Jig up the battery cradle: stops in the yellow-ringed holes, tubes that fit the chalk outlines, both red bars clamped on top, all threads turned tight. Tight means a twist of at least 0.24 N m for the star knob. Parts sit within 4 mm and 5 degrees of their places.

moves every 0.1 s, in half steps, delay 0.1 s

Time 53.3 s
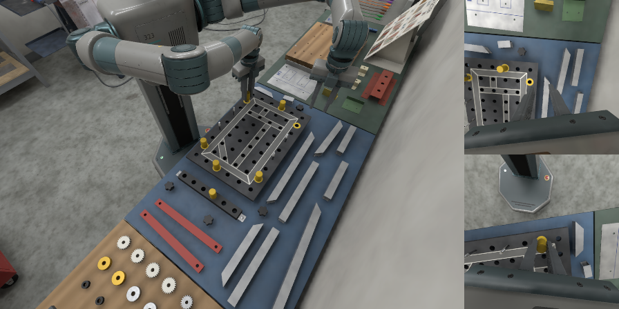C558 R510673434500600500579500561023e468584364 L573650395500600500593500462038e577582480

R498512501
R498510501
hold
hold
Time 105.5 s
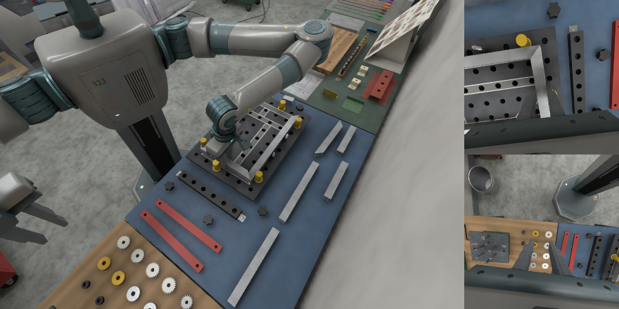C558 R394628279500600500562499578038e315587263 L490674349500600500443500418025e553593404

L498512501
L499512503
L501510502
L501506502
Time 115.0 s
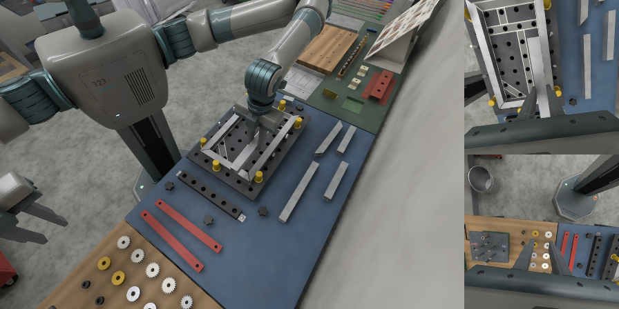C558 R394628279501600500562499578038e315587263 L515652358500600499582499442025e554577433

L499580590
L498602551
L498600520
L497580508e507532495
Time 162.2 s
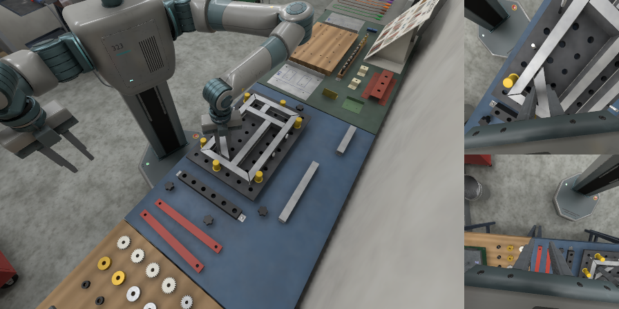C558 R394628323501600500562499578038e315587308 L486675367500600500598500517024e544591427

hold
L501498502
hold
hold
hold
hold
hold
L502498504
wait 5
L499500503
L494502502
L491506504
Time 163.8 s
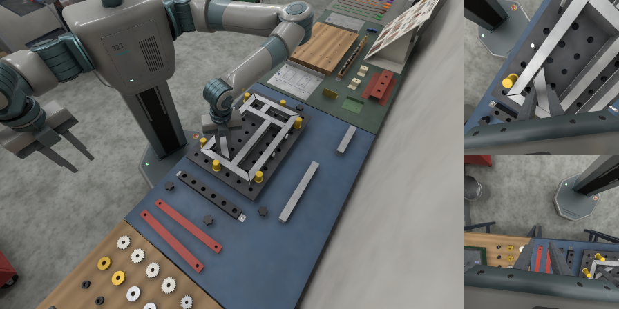C558 R394628323501600500562499578038e315587308 L487675367500600500598500517024e544591428

L490508502
L494510502
L496508502
hold
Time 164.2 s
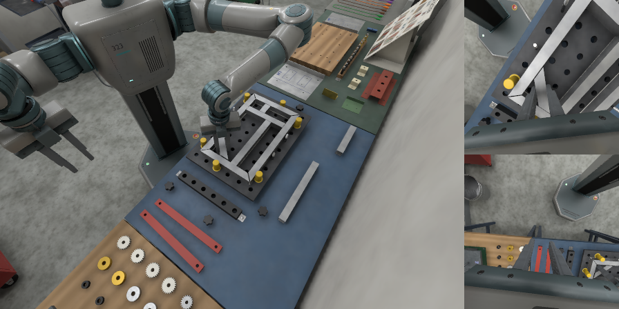C558 R394628323501600500562499578038e315587308 L485677367500600500598500517024e543592426

hold
hold
L501500502500500500512
hold
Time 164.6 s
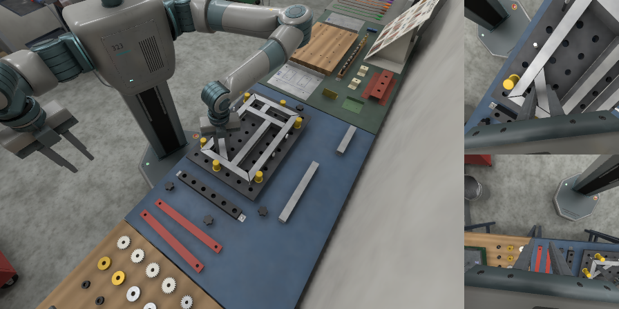C558 R394628323501600500562499578038e315587308 L485677367500600500598500517024e543592426

hold
hold
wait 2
L500478504
L499454503e497468503
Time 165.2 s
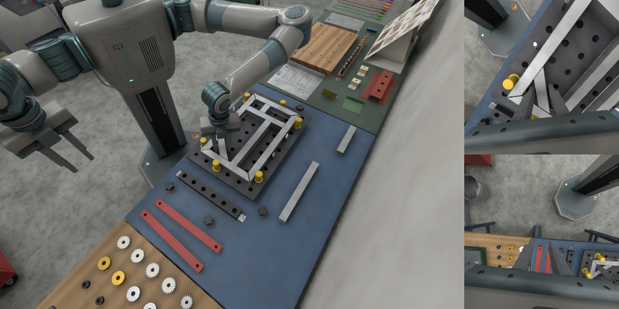C558 R394628323501600500562499578038e315587308 L485677367500600500598500517036e543593426

L499420503
L497400497500498500500
L486396473500490500500
L476408443500480500500
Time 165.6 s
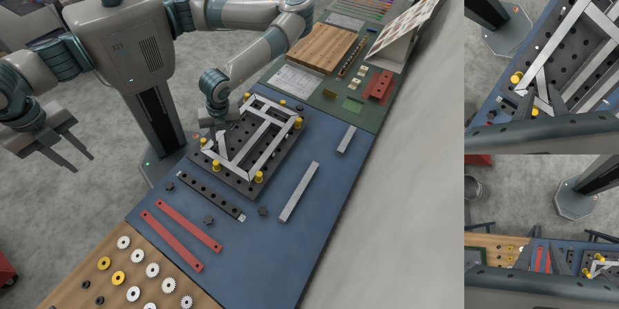C558 R394628323501600500562499578038e315587308 L485665366500600500598500518036e543585427

L463436413500470500500
L456460395500464500500e433476413
L451482384500460500500e425488406
L450490382498460501500e417494402
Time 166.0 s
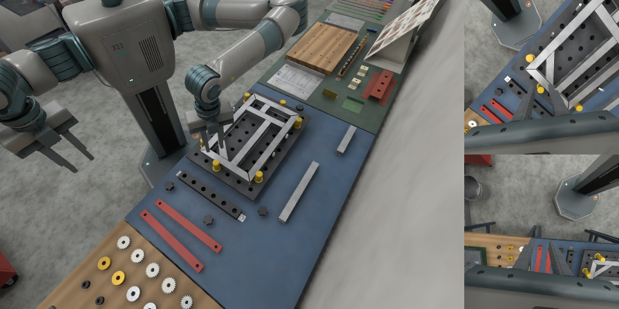C558 R394628323500600500562500578038e315587308 L479654352500600501594500535036e535578418

L450496382497460499500
L450498382497460499500
L449500380497460499500
L451500380497460499500
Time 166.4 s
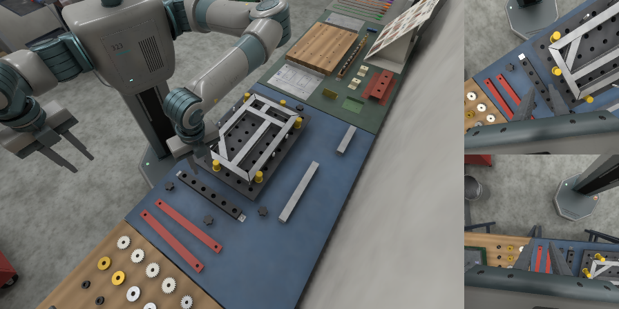C558 R394628323500600500562500578038e315587308 L470653331500600501583499556036e521578402

L451502380497458499500
L452508381497460499500e381528420
L453522389497462499500e380538427
L458538401496466500500e386546435
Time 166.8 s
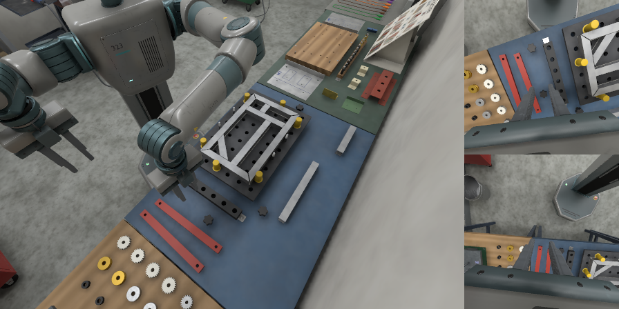C558 R394628323500600500562500578038e315587308 L462654310500600501568499574036e503581388

L470552428496474500500e412550452
L484554457
L497540482497494499500
L500520496
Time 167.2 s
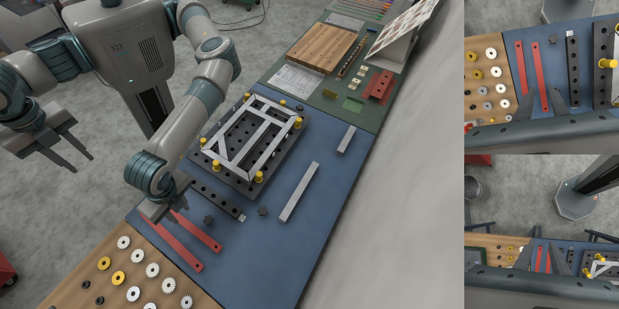C558 R394628323501600500562499578038e315587308 L457662299500600501557499582036e487588379

hold
hold
hold
hold
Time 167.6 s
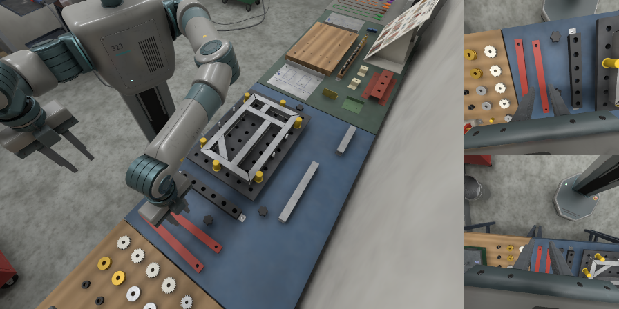C558 R394628323501600500562499578038e315587308 L457664298500600500557500582036e486590378

hold
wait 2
L500516504
L500536504
L500564504
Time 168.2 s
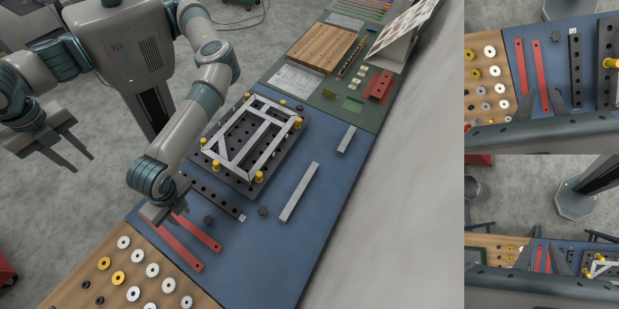C558 R394628323501600500562499578038e315587308 L457665298500600500557500582036e487590378

L502584504
L500592504
L500588504e491554493
L500570504
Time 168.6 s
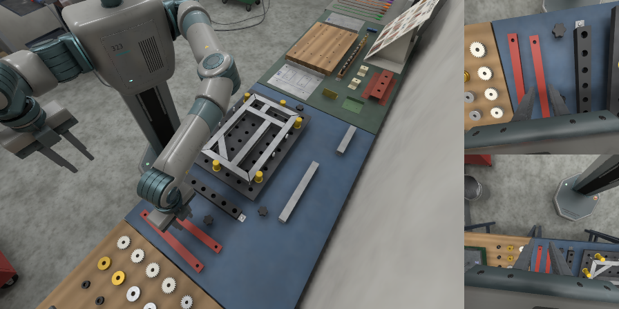C558 R394628323501600500562499578038e315587308 L457679298500600500557500582036e487598378

L500552504
L501530502
hold
hold
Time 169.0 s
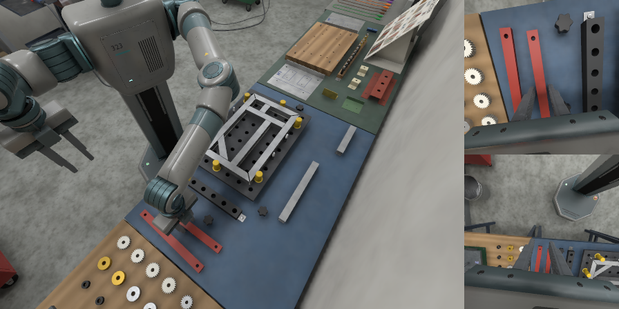C558 R394628323501600500562499578038e315587308 L457688298500600500557500582036e486604377

hold
L500498504500500500477
hold
hold
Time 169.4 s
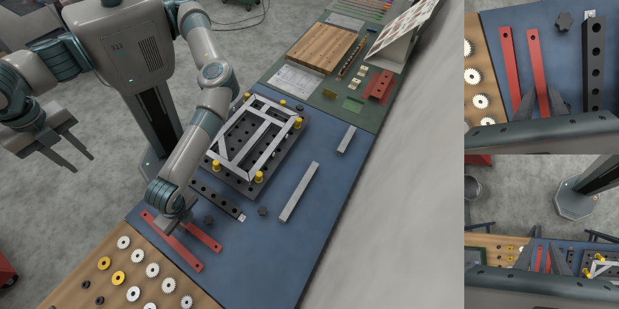C558 R394628323501600500562499578038e315587308 L457689298500600500557500582024e486604377

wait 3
L500474504
L503448507
L510410518
L520384533e539426520
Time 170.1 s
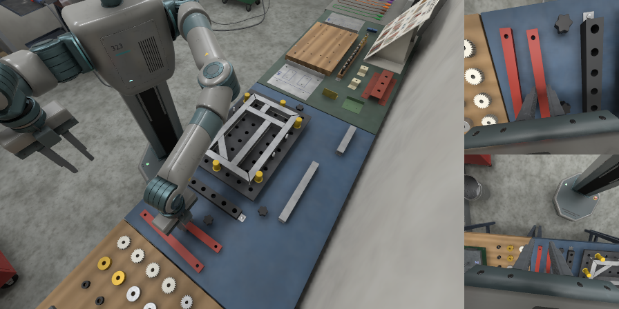C558 R394628323500600500562499578038e315587308 L457686298500600500557500582025e487603377

L534382555e565418535
L549392575e585422551
L559414594e601436564
L568432604e606444575
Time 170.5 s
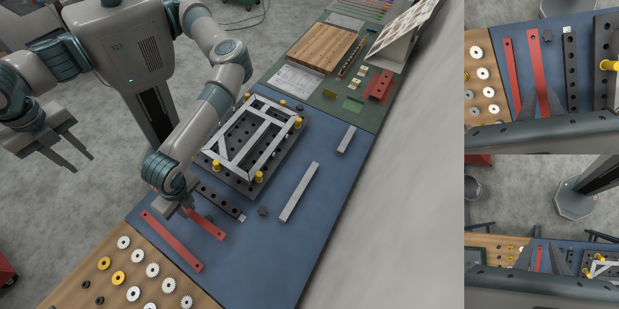C558 R394628323501600500562499578038e315586308 L462669305501600500557500582025e497590383

L572452613e606456581
L573464617e602464587
L574474618e599476591
L577482620e594482595
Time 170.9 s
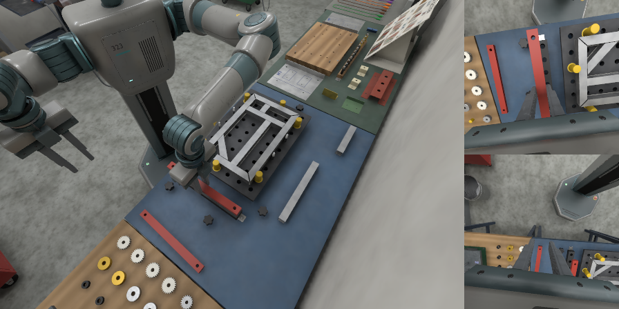C558 R394628323501600500562499578038e315587308 L473660323501600499557500582025e516581397

L577488620e590486599
L577494621e585492603
L577494620e581496609
L577494620e573496610
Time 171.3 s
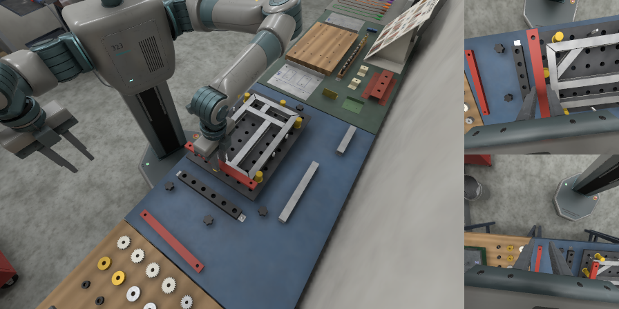C558 R394628323501600500562499578038e315587308 L486659342500600499557500582025e532578414

L577494620e569500616
L577496620e564502621
L577496620e557504624
L577496620e552508628
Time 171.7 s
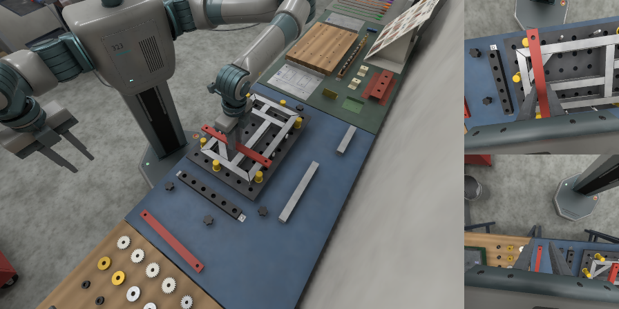C558 R394628323501600500562499578038e315587308 L499658362500600499557500582025e544578433

L577496620e545512633
L577496620e539518633
L573504615e532522632
L566516605e525528620
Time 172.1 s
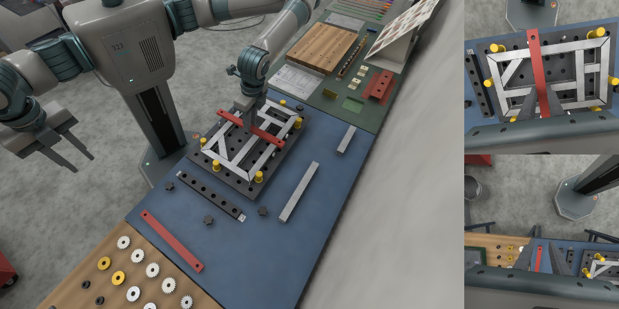C558 R394628323501600500562499578038e315587308 L512659381500600499557500582025e552579456

L548532577e516530584
L528538547e510530544
L510530519e505516517
hold
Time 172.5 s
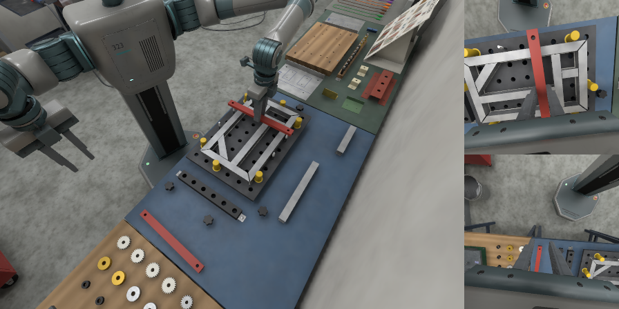C558 R394628324500600500562500578038e315587308 L521663395500600500557500582025e555584472

hold
L497494503500502500500
hold
hold
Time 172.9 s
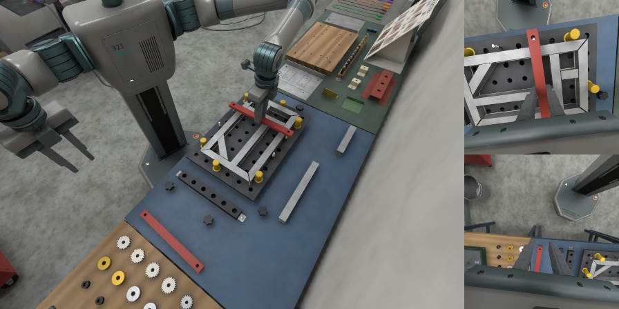C558 R394628323500600500562499578038e315587308 L522666396500600500557500582025e556585473

hold
hold
L498494501
hold
hold
hold
hold
L498494501
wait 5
L498496501
L498502501
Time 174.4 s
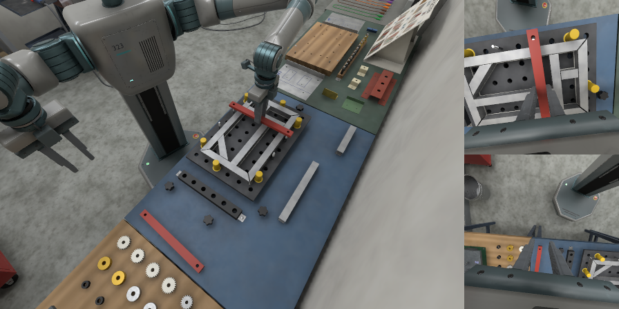C558 R394628323500600500562500578038e315587308 L521666396500600500557500582025e556585473

L498506501
L498508501
L498508501
L498508501
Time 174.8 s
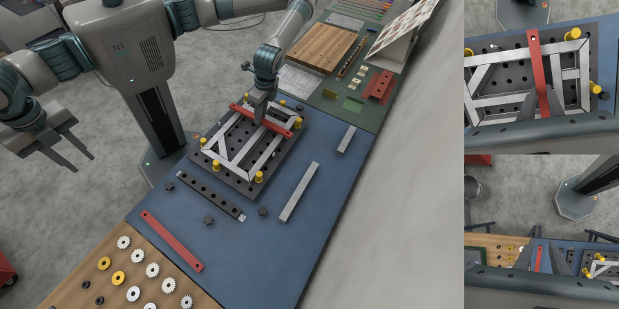C558 R394628323500600500562500578038e315587308 L521668396500600500557500582025e556586472

L498510501
L498510501
L498510501
L498508501
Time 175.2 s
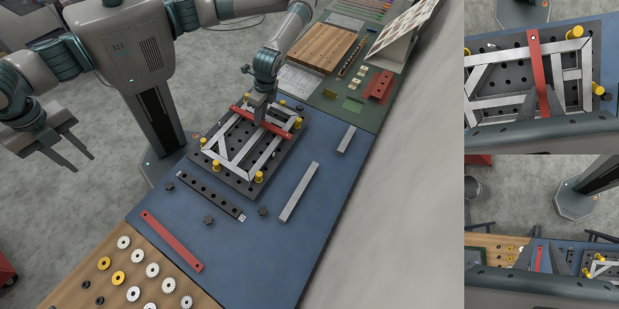C558 R394628323500600500562500578038e315587308 L521670395500600500557500582025e556587472

L499506503
L499502503
hold
hold
L499500503500500500512
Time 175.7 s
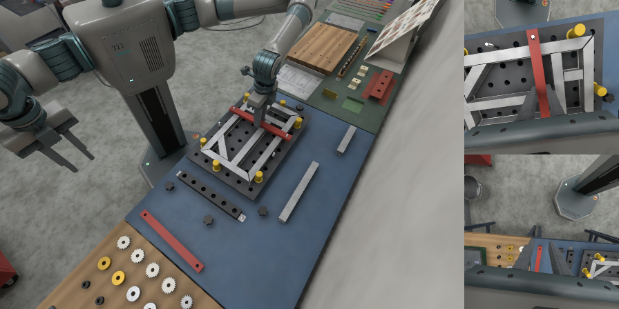C558 R394628323500600500562500578038e315587308 L521672395500600500557500582025e556588472

hold
hold
hold
L498500501
hold
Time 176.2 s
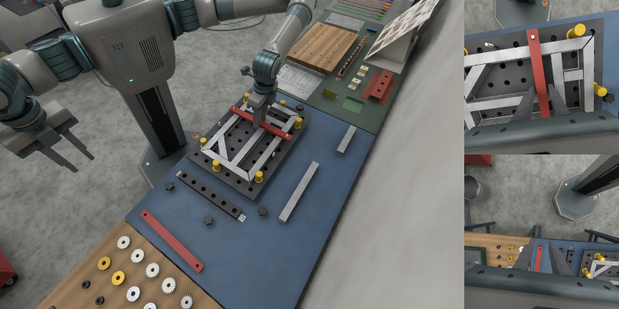C558 R394628323500600500562500578038e315587308 L521672395500600500557500582037e556588472

hold
L499498503
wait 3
R528500479 L499478503
R558500458 L499454503
R586504437e584494473 L504424500500498500500
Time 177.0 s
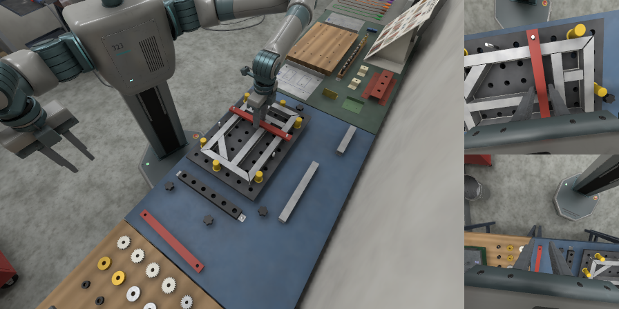C558 R395628323501600500562500578038e316587307 L521671396500600500557500582037e556588472

R600508429e590478477 L513406501500496500500
R605514425e589478480 L542404502500488500500
R606518422e596486481 L571416503500478500500
R604526423497500499500e596502481 L599442504500470500500
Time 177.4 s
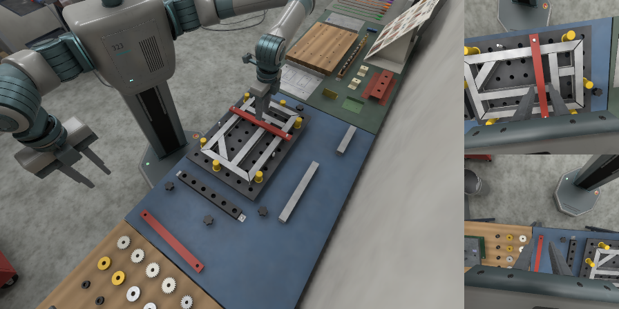C558 R411629311500600501562499578038e329585303 L524658395500600500555500583037e555582474

R604536423e599514482 L616466503500466500500
R601550427e596520485 L625484503500464500500
R596562429 L627492503500462500500
R585578438 L623496502500464500500
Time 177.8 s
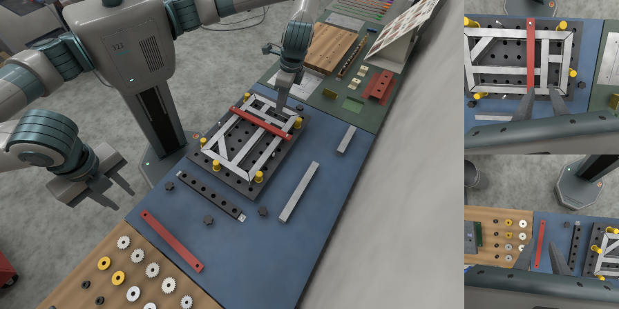C558 R428635298499600501562499578038e345586300 L542650395500600500539500592037e555581480

R572592445 L616498503499466498500e501504497
R556602459 L597498503499472498500
R540606470 L572498502501478497500
R521594482 L542496502
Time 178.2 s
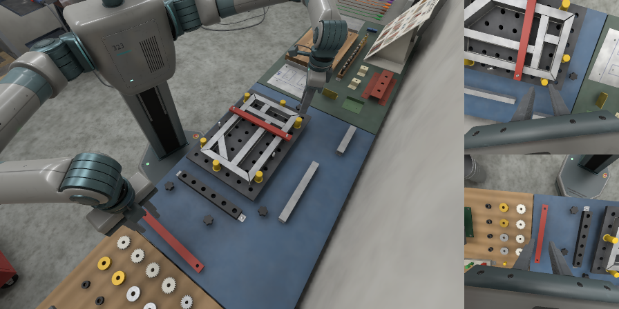C558 R442649289499600501562500578038e358592299 L562650396499600500520500598037e555582481

R509574492
R503544497 L503496501499498498500
hold
R498506501
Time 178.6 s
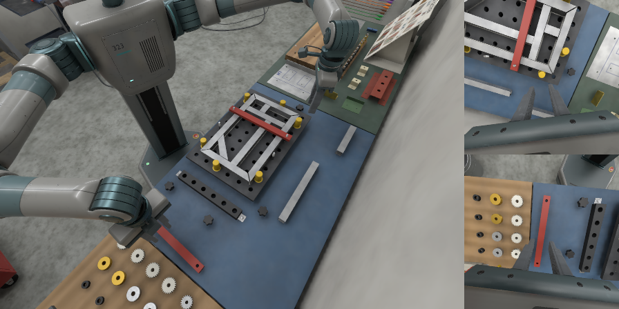C558 R445663286500600500562500578038e360599298 L568650396499600500514500599037e555582480

hold
hold
L498498501
hold
hold
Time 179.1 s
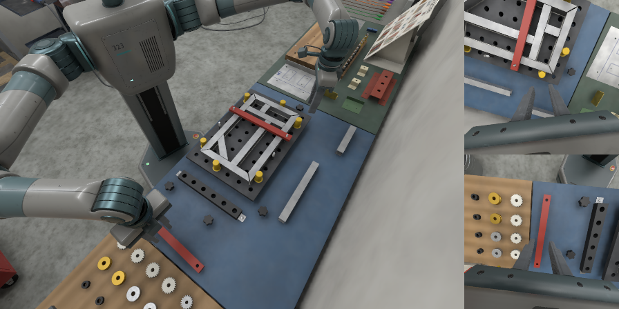C558 R445664286500600500562500578038e360600298 L568650396500600500514500599037e555582481

hold
hold
hold
R496498500
hold
R496498500
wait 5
R498516501
R498536501500498500500
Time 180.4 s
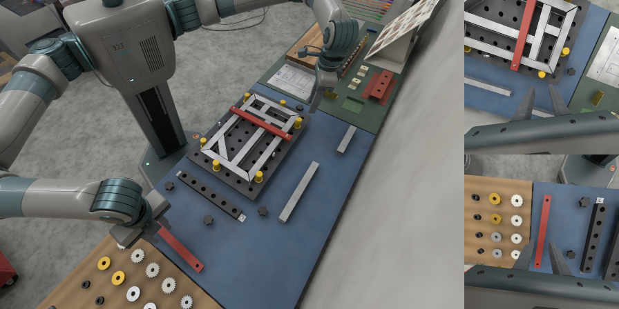C558 R444664286500600500562500578038e360600298 L568650396500600500514500599037e555582481

R497566503
R497584503
R497592503e504540500
R498588501e507542501
